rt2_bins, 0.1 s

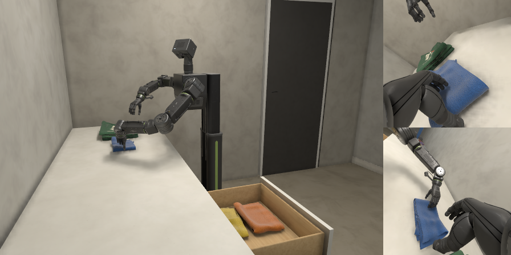R 406 -194 1008, 14 15 -98, 66 72 21, 53, tips 13 7 105, 18 72 105, 3 73 105, -10 73 102, -24 75 92. L 515 27 835, 0 -16 -99, -1 99 -16, 70, tips 13 2 105, 18 -81 105, 4 -81 105, -10 -82 102, -24 -81 89. Base. Camera 540 1777 1372, -26 -93 -24, -96 28 -2

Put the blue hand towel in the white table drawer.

0 128 128 128 128 128 128 86 128 128 128 128 128 128 128 128 128 128 128 128 128 128 128 128 128 128 128 128 128 32 128 128 128 128 128 128 128 128 128 128 128 128 128 128 128 128 128 128
